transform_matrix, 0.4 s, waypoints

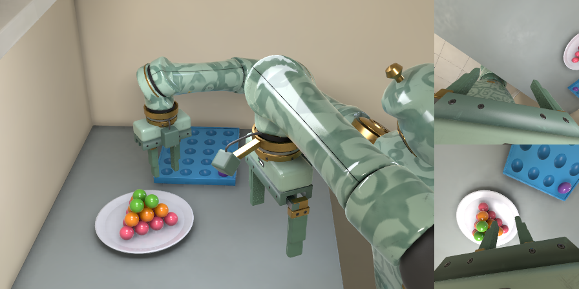R 451 -498 109, 1 0 -100, -99 -17 -1, 36. L 407 -66 282, 0 0 -100, 0 -100 0, 110. Base. Camera 704 503 813, -29 -79 -53, -93 36 -1
right matrix: 0.167 -0.986 0.007 0.451 -0.986 -0.167 -0.004 -0.498 0.005 -0.006 -1.000 0.109; gripper: 0.036
left matrix: 1.000 0.001 -0.002 0.407 0.001 -1.000 0.000 -0.066 -0.002 0.000 -1.000 0.282; gripper: 0.110
base: 0.000 0.000 0.000

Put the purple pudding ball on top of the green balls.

right matrix: 0.315 -0.949 0.000 0.303 -0.949 -0.315 -0.007 -0.549 0.006 0.002 -1.000 0.065
left matrix: 1.000 0.001 -0.001 0.407 0.001 -1.000 0.000 -0.066 -0.001 0.000 -1.000 0.282
